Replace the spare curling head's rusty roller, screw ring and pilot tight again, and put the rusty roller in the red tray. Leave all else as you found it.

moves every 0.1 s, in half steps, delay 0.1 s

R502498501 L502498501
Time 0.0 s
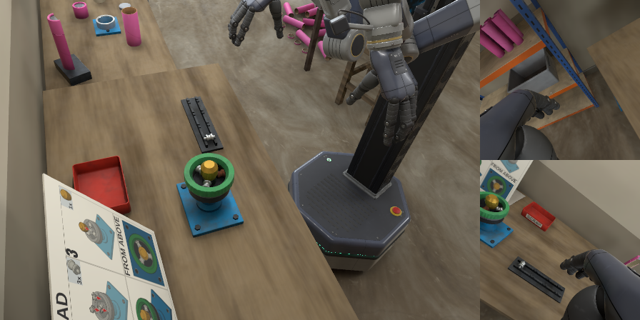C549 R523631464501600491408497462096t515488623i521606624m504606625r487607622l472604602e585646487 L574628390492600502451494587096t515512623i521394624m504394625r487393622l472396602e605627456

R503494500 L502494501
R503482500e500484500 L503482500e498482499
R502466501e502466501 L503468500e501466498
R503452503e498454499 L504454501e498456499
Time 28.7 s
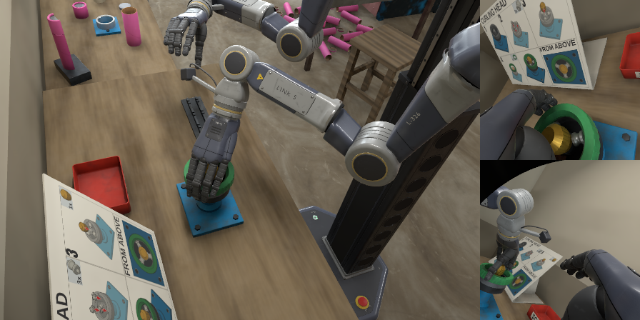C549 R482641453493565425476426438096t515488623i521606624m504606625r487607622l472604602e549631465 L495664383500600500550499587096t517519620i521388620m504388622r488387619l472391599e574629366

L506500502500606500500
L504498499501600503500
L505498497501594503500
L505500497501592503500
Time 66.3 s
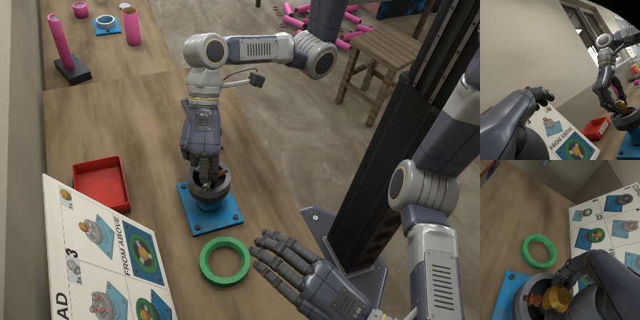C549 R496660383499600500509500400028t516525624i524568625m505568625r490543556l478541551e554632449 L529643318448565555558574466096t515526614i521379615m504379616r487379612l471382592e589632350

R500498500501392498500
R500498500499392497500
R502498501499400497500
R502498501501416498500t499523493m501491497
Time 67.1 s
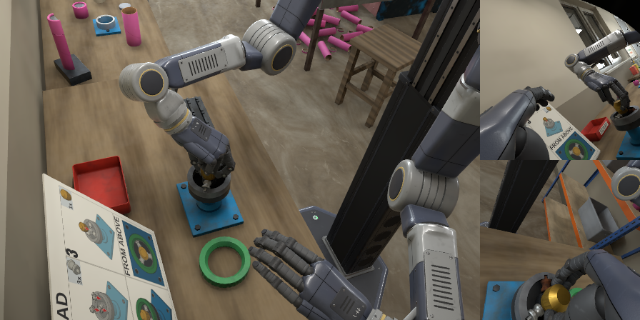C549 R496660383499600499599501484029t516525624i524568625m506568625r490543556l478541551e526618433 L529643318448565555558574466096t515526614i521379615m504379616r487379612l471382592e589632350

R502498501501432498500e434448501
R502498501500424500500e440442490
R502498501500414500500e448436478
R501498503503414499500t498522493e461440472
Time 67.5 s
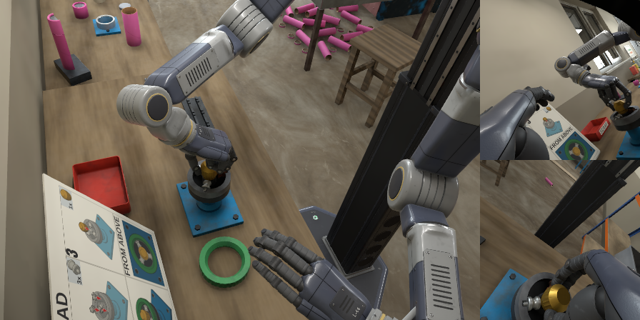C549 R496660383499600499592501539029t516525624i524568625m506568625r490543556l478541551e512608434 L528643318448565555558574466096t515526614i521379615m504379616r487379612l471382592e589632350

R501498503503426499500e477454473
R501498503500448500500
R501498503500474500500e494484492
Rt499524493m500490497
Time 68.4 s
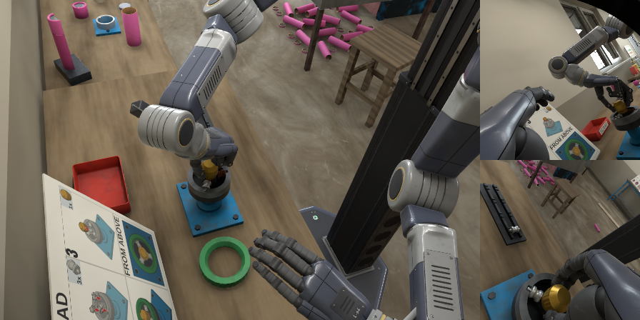C549 R496660383500600500563500577029t514524624i524568625m506569625r490543556l478541551e506598429 L529643318448565555558574466096t515526614i521379615m504379616r487379612l471382592e589632350

R501498503500506500500t500498500i500503500m500503500e489486501
R501498503500522500500t500497500i500504500m500504500e487488506
R501498503498544499500t500495500i499506500m500506500r500499502l500499501
R501498503497572501500t501495500m500503500r500498504l500499503e492512535
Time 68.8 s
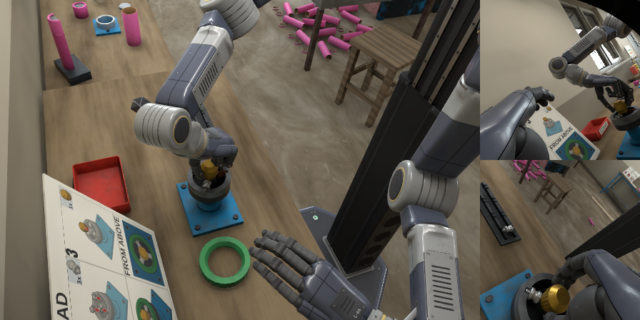C549 R496660383500600501572500569036t514521625i524572626m507572625r490543556l478541551e504596430 L529643318448565555558574466096t515526614i521379615m504379616r487379612l471382592e589632350

R501500504500596500500t501497500m500502500r500497505l501498507
R501500504500604500500t501500500r500499506
R501500504500606500500l500500503
R501498503500606500500i500499500r500501503l500500502e526554587
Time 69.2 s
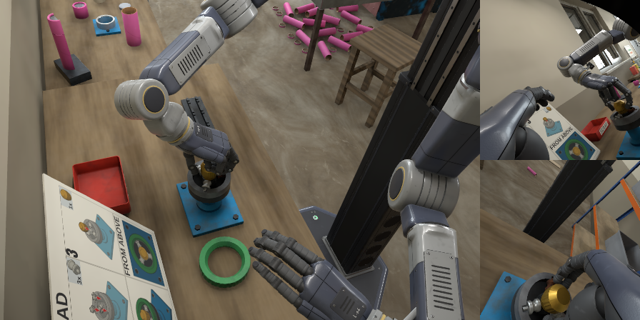C549 R496660383500600500600500506043t515518625i524576626m507575625r490540562l479539557e504602441 L529643318448565555558574466096t515526614i521379615m504379616r487379612l471382592e589632350

R503498503500606500500r500500502l500500502
R503498503500606500500r500500502
R502498501498606499500e584568558
R502500501500604500500r500499501
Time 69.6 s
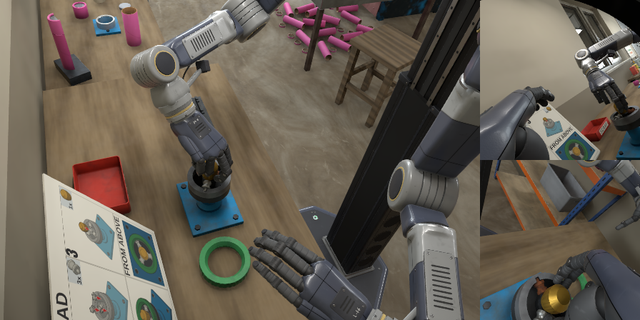C549 R496660383500600500574500432042t515518625i524575626m507575625r490541565l478539559e513615459 L529643318448565555558574466096t515526614i521379615m504379616r487379612l471382592e589632350

R504500501500604500500
R502498501500606500500
R502498501500606500500
R504500501502606501500
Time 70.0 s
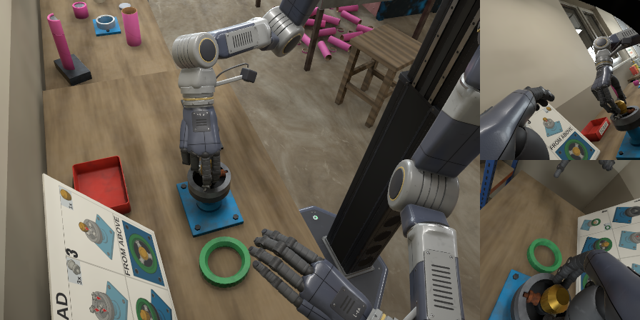C549 R496660383501600500503500400042t515518625i524575626m507575625r490540566l479539559e536628466 L529643318448565555558574466096t515526614i521379615m504379616r487379612l471382592e589632350

R504502501502604501500
R502500501501600503500
R502500501502598501500e532504486
R504502501502596501500e504502480
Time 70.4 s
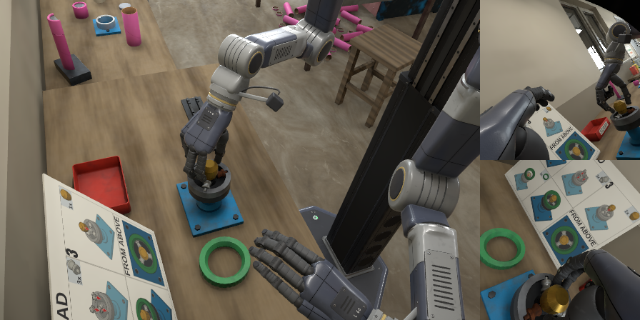C549 R496660383500600499432500427042t515518625i524575626m507575625r490540566l479539559e555632463 L529643318448565555558574466096t515526614i521379615m504379616r487379612l471382592e589632350

R504502499502594501500
R503502499502598501500
R502502501502602501500
R502500501504606501500
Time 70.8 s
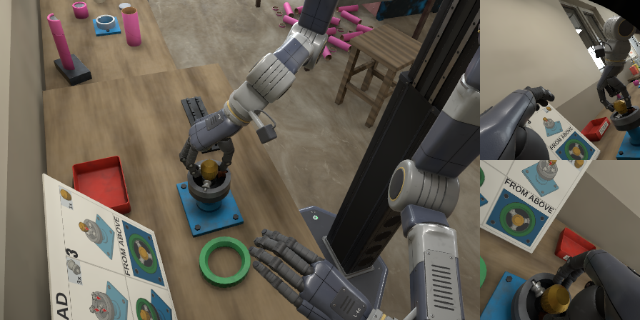C549 R496660383501600499400501491042t515518625i524575626m507575625r490540566l479539559e551632458 L529643318448565555558574466096t515526614i521379615m504379616r487379612l471382592e588632350

R502498501504606499500
R503496499503588499500
R504498499503558499500
R504498501503538499500
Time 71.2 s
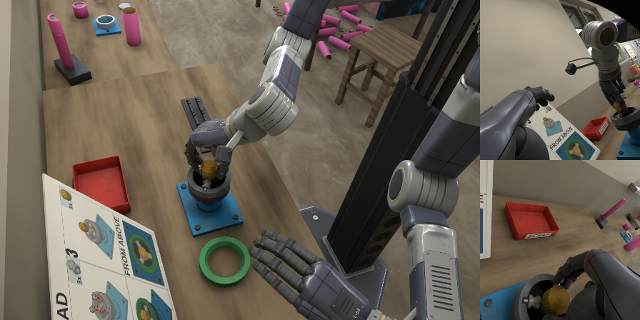C549 R496660383500600499418500557042t515518625i524575626m507575625r490540566l479539559e538627443 L528643318448565555558574466096t515526614i521379615m504379616r487379612l471382592e589632350

R501498503500532500500e503490465
R499496502500532500500e529496457
R501498503500532500500e549496449
R504500501500534500500e552492446
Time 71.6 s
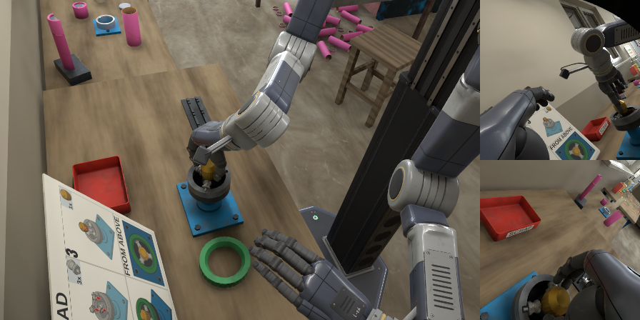C549 R495660383500600500435500576042t515518625i524575626m507575625r490540566l479539559e539625435 L529643318448565555558574466096t515526614i521379615m504379616r487379612l471382592e589632350

R501500503500540500500e550484439
R501500504500546500500e543476434
R503500503500534500500e527478452
hold
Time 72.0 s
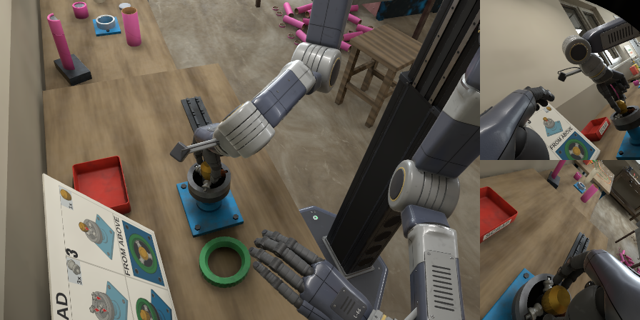C549 R496660382500600500461500592042t515518625i524575626m507575625r490540566l479539559e550622422 L529643318448565555558574466096t515526614i521379615m504379616r487379612l471382592e589632350

hold
R501500504500500500500
hold
Rt500505500i500494500m500495500
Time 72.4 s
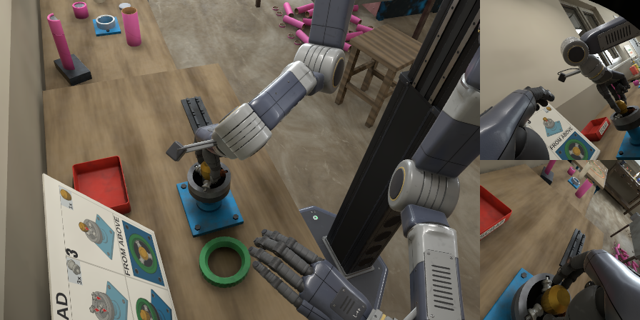C549 R496660383500600500463500593042t515518625i524575626m507575625r490540566l479539559e551621420 L529643318448565555558574466096t515526614i521379615m504379616r487379612l471382592e589632350

hold
Rt500505500i500494500m500495500
Rt500505500i500495500m500495500
R501500503500498500500t500499500i500499500m500495500
Rt501510498i499494499m500496499
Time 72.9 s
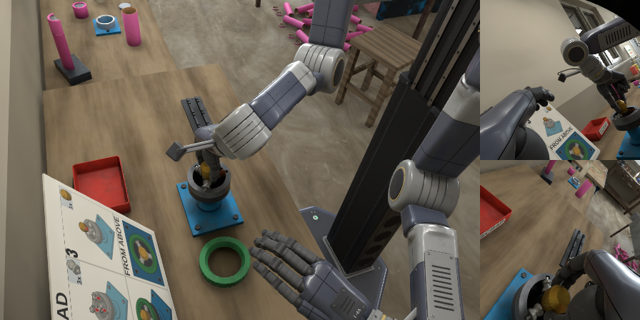C549 R496660383500600500463500593033t515522625i524570626m507570625r490540566l479539559e551621420 L529643318448565555558574466096t515526614i521379615m504379616r487379612l471382592e589632350

R501500503500492500500t502524493i498488496m499490496r500501498l500500498
R502500501500474500500t503534488i498483495m499486494r500500497l501500497
R501498503500450500500t502525492i499488496m500490496
R501498503500422500500t501521494i499489497m500492497r500500497l501501497
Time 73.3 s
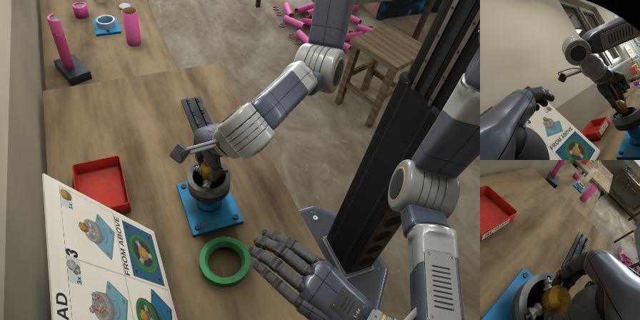C549 R496660383500600500455500589029t516525624i523568625m506568625r490540564l479539558e552622422 L529643318448565555558574466096t515526614i521379615m504379616r487379612l471382592e589632350

R501498503500402500500t501520494r500500497
R501498504498396499500t501519495i499490497l500500498
R501498503498394499500r500500497l500500498
R501498503500394500500t500522494i498489497m500491497l500500498
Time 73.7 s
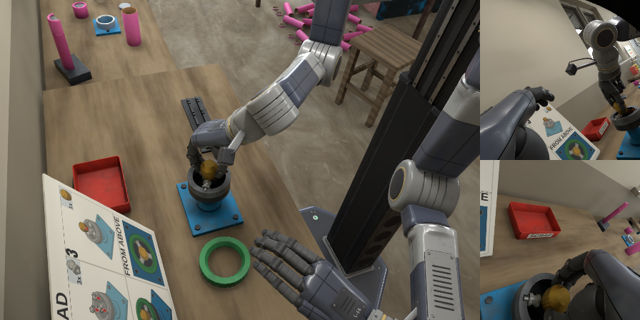C549 R496660383501600500409501541029t516524624i524568625m506568625r490540561l479540555e556630439 L529643318448565555558574466096t515526614i521379615m504379616r487379612l471382592e589632350

R501498503499396502500t500524493i498488497m500490497r500501497l500501498
R501498503497400501500t500525492i498487497m500489496l500501498
R501498503498402499500
R501498503500406500500r499501499l500501499
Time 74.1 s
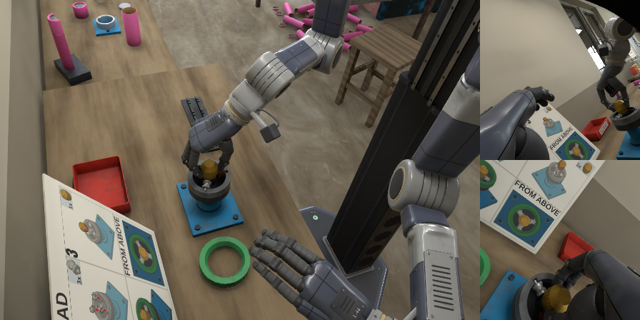C549 R496660383500600501406501465029t516525624i524568625m506569625r490541558l479541552e561632455 L529643318448565555558574466096t515526614i521379615m504379616r487379612l471382592e589632350

R499498504498408499500t501523493m500489496l500501499
R499498504498406499500
R499498502498404499500t501522493i498488496m500490496r500501499
R499498502500402500500
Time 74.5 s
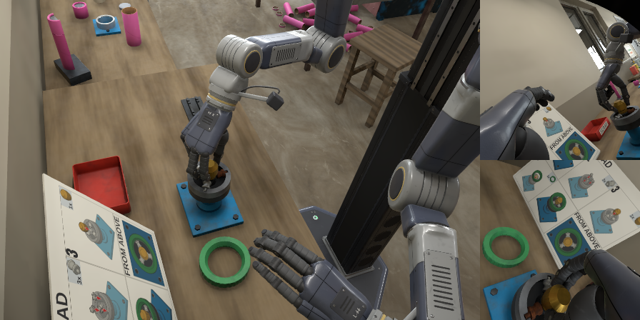C549 R496660383500600501452501413028t516525624i524568626m506569625r490542557l478542551e561633456 L529643318448565555558574466096t515526614i521379615m504379616r487379612l471382592e589632350

R499498502500398500500t500521494i498489497m500491497r500502499e439488437
R499498502499394497500t500522493
R499498502499392497500t500524492i498487496m500490496
R499498502501394498500
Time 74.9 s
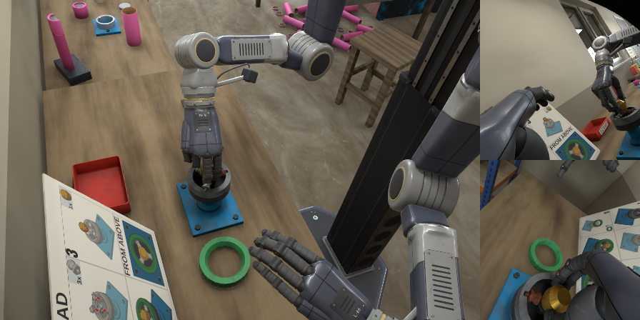C549 R496660383499600500525501403029t516525624i524568625m506568625r490543556l478542551e549630444 L529643318448565555558574466096t515526614i521379615m504379616r487379612l471382592e589632350

R500498500501394498500
R500498500501404498500t500525492m500489496
R499496502501422498500
R502496501501434498500t500527491i498486496
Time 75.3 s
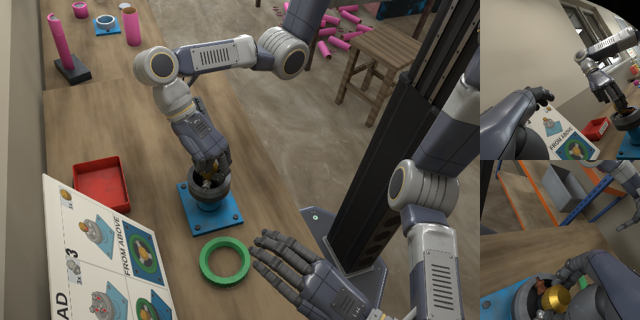C549 R496660383499600500585500448028t516525624i524568625m506568624r490543556l478542551e533623435 L529643318448565555558574466096t515526614i521379615m504379616r487379612l471382592e589632350

R503496499500436500500e444466496
R503496499500434500500e429458512
R502496501503434499500t498526491e427450509
R502498501503432499500e435446497
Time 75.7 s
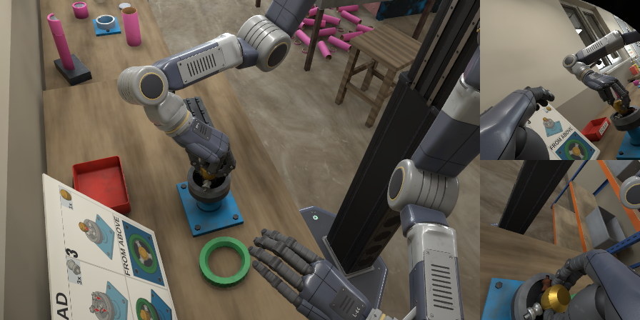C549 R496660383499600499600501495028t517525624i524568625m506568625r490543556l478542551e521616434 L528643318448566555558574466096t515526614i521379615m504379616r487379612l471382592e589632350

R502498501501422498500e442438485
R501496503501412498500e451434475
R501496503500416500500e463444471
R501498503502430501500e479458476
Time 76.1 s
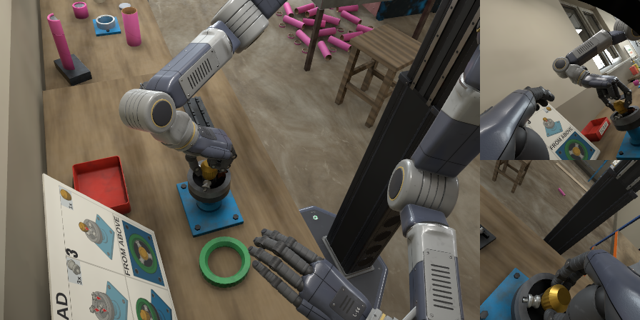C549 R496660383500600500586500551028t516525624i524568625m506568625r490543556l478542551e509604432 L528643318448565555558574466096t515526614i521379615m504379616r487379612l471382592e589632350

R501496503503456499500
R501496503501482498500
hold
Rt499525492i498487496
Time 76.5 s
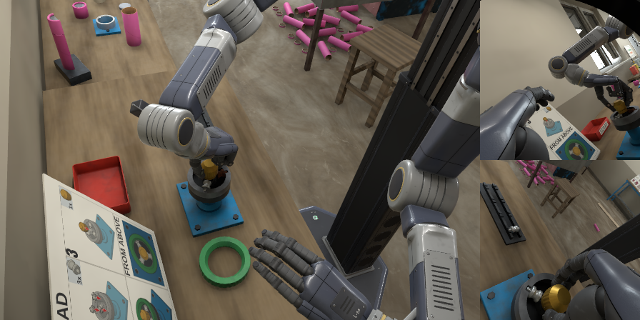C549 R496660383500600500563500578028t516525624i524568625m506568625r490543556l478542551e506598429 L529643318448565555558574466096t515526614i521379615m504379616r487379612l471382592e589632350

Rt499523493i498488497m500491497
Rt499510498i499495499m500496499
Rt500499500i500501500m500501500e495490496
Rt500498500i500502500m500502500
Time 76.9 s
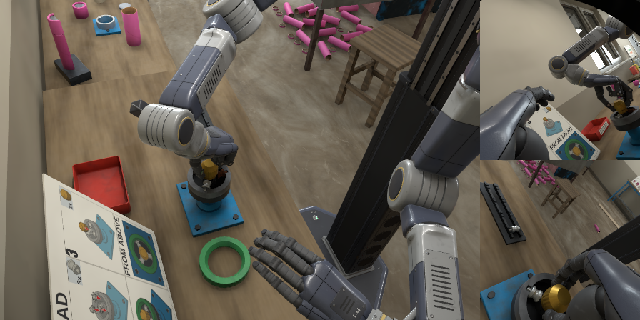C549 R496660383501600500563500578029t516524624i524568625m506569625r490543556l478542551e506598429 L529643318448565555558574466096t515526614i521379615m504379616r487379612l471382592e589632350

R501498503502504501500t500498500i500503500m500503500e494490498
R501498503502520501500t500497500i500504500m500504500e491488503
R499498502499540502500t499496500i500505500m500504500r500499502l500499501e487490513
R499498504499564502500t499496500m500503500r500498506l501498505
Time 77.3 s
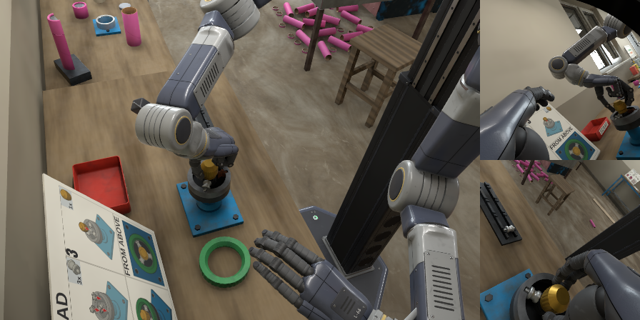C549 R496660382500600500570500571037t516521624i524572625m506572625r490543556l478542551e504596430 L529643318448565555558574466096t515526614i521379615m504379616r487379612l471382592e589632350

R501498504500588500500t499498500m500502500r500499504l500498504
R501498504500602500500r500498506l501498504
R501498504500606500500r500499505l500499504e509546581
R501498504500606500500
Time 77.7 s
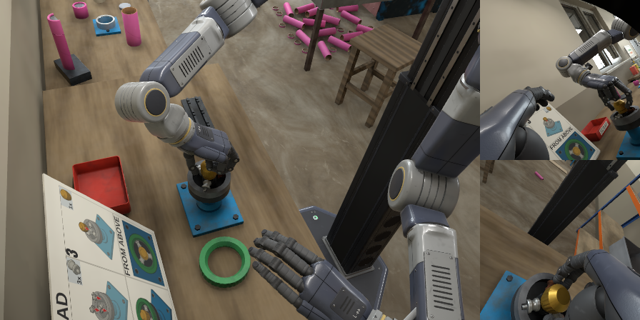C549 R496660383500600500599500512042t515518624i524575625m506575625r490541562l478539556e504601440 L529643318448565555558574466096t515526614i521379615m504379616r487379612l471382592e589632350

R501498503498606499500
R504498501498606499500r500500501l501500502
R504498501500606500500
R501500503500606500500
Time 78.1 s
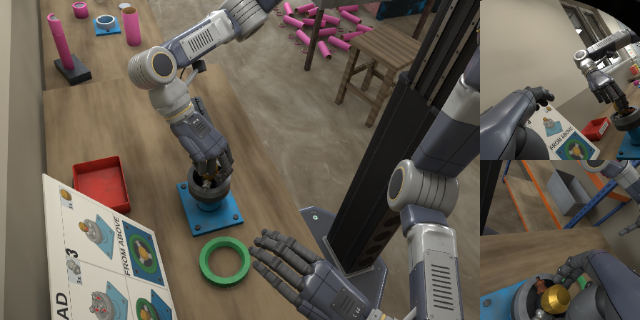C549 R496660383500600500578500437042t515518624i524575625m506575625r490541565l479539559e512614458 L529643318448565555558574466096t515526614i521379615m504379616r487379612l471382592e589632350

R501500503500606500500r500500501
R504498501500604500500
R504498499500604500500
R502500501502606501500
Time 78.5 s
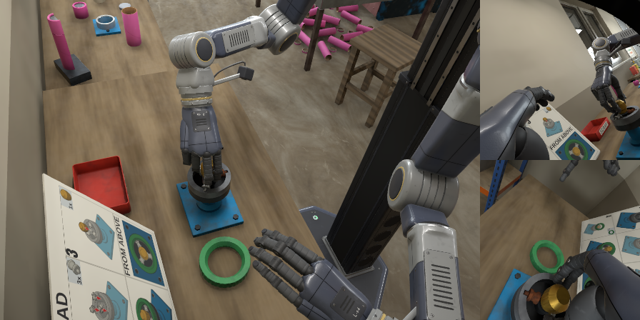C549 R496660383500600500509500400042t515518624i524575625m506575625r490541566l479539560e534627466 L529643318448565555558574466096t515526614i521379615m504379616r487379612l471382592e589632350

R502500501502606501500
R504500501502604501500
R504502501502600501500e544506483
R502502501502600501500e513502481
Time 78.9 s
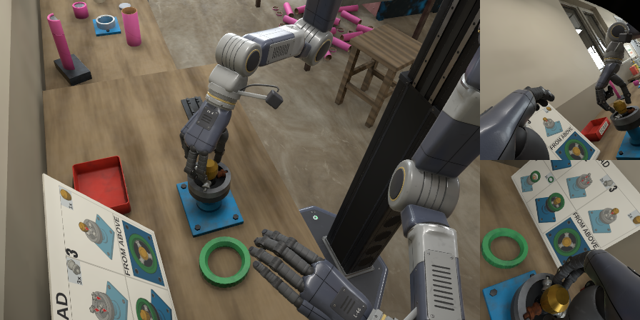C549 R496660383501600500435500424042t515518624i524575625m506575625r490541566l479539560e554632464 L529643318448565555558574466096t515526614i521379615m504379616r487379612l471382592e589632350

R504502499502600501500
R503500499502602501500
R500502500504604501500
R500500500504606501500
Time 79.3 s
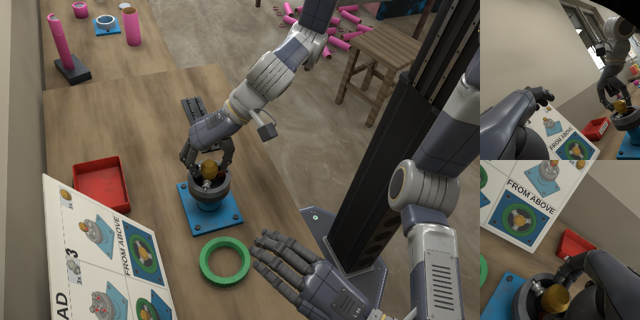C549 R496660383501600499401501489042t515518624i524575625m506575625r490541566l479539560e551632459 L529643318448565555558574466096t515526614i521379615m504379616r487379612l471382592e588632350

R502498501502606501500
R504498499502588501500
R504498499504560499500
R504498501503540499500
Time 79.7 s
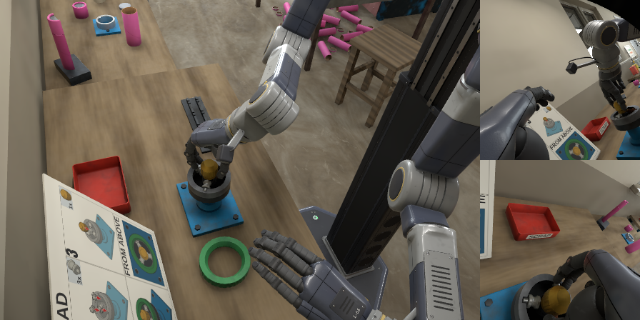C549 R496660383499600499417500556042t515518624i524575625m506575625r490541566l479539560e538627444 L528643318448565555558574466096t515526614i521379615m504379616r487379612l471382592e589632350

R502496501501532498500e504490463
R501496503500532500500e532496456
R501498503500532500500e551498450
R501500503500532500500e552494446
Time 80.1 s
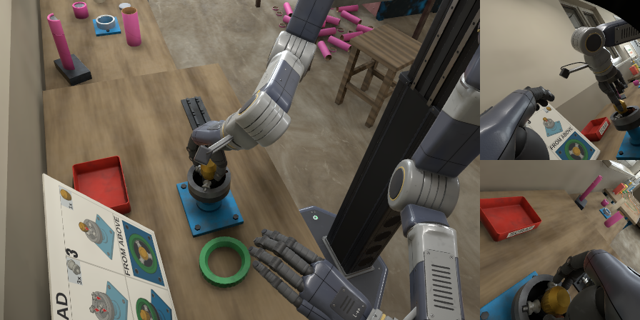C549 R496660383500600500434500575042t515518624i524575625m506575625r490541566l479539560e539625435 L529643318448565555558574466096t515526614i521379615m504379616r487379612l471382592e589632350

R501500503500538500500e548486440
R501500503500546500500e543476434
R503500503500538500500e531476447
hold
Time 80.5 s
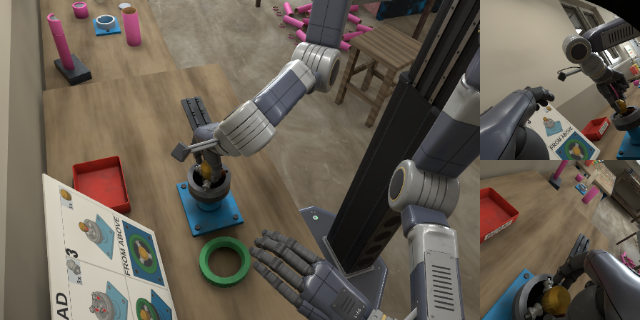C549 R496660382500600500459500591042t515518624i524575625m506575625r490541566l479539560e550622423 L529643318448565555558574466096t515526614i521379615m504379616r487379612l471382592e589632350

hold
R501500504500500500500
hold
hold
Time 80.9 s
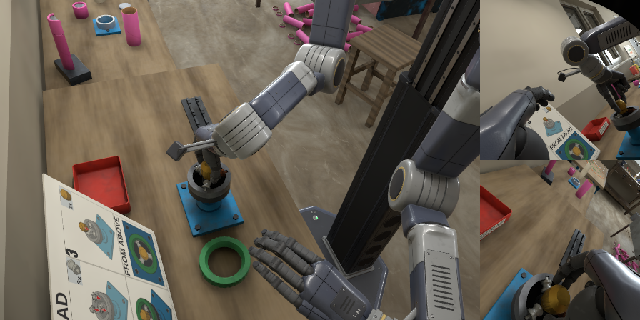C549 R496660383500600500463500593042t515518624i524575625m506575625r490541566l479539560e552621420 L529643318448565555558574466096t515526614i521379615m504379616r487379612l471382592e589632350

Rt500508500i500492500m500492500
Rt500505500i499498500m500498500r500500499
Rt501517497i499492499m500493498r500500498l500501498
Rt500499500i500495500m501500500r500499500l500501500
R501498504500498500500i500496500m500501500
